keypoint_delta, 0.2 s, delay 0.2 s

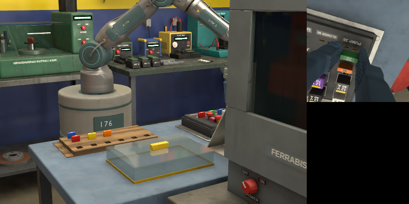R 351 422 1731, 0 100 0, 88 0 48, 28. Base. Camera 499, 0 24 97, 100 0 0

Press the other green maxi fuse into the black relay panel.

R498510502524500514476500487 B500500500
